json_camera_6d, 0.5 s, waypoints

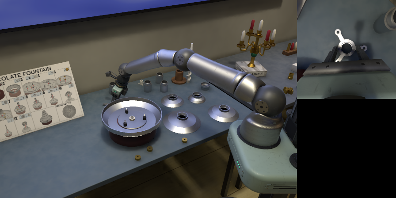R -192 12 1543, -33 73 60, 32 -51 80, 62. Base. Camera 874, 1 -84 -54
{"arm": {"position": [-0.192, 0.012, 1.543], "rotation": [-0.888, -0.455, 0.064, 0.319, -0.510, 0.799], "gripper": 0.062}, "base": [0.000, 0.000, 0.000]}

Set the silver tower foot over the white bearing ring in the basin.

{"arm": {"position": [-0.192, 0.014, 1.544], "rotation": [-0.892, -0.447, 0.072, 0.322, -0.514, 0.795], "gripper": 0.028}, "base": [0.000, 0.000, 0.000]}
